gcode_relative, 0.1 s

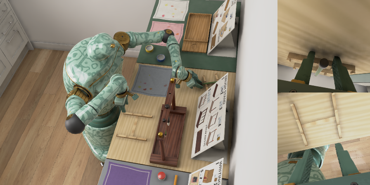R 368 -153 240, 0 0 -100, 25 -97 0, 42. L 624 314 16, 56 37 -74, -55 83 0, 33. Base. Camera 1033 -888 1627, -37 49 -79, 87 47 -12

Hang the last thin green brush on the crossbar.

T2 G91 G1 X0.4 Y0.1 Z-0.1 A0.0 B0.0 C0.0 S0.0
